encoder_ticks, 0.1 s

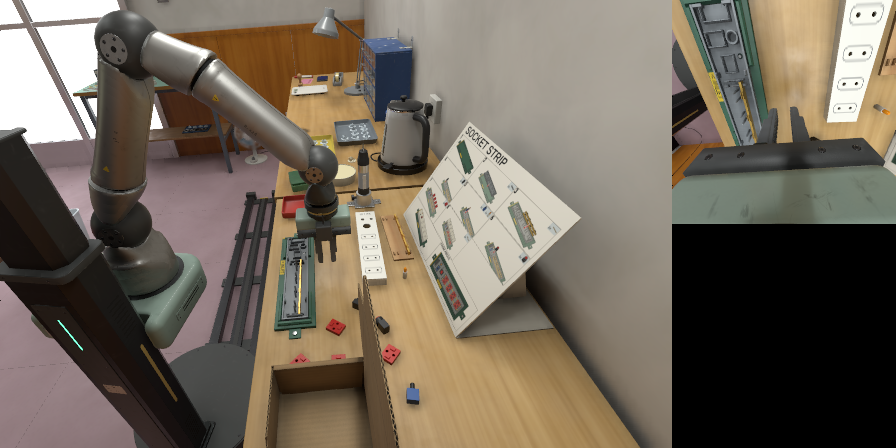R joints 79 20 -9 113 4 47 -102, 69 -451 64, 0 0 -100, 20 -98 0, 17. Torso joints 367. Base. Camera -508 -584 575, 80 15 -58, 14 -99 -6
2944,2270,1945,3337,2096,2588,891,17,367,0,0,2048

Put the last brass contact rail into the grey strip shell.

2914,2324,1955,3251,2100,2619,932,17,367,0,0,2048
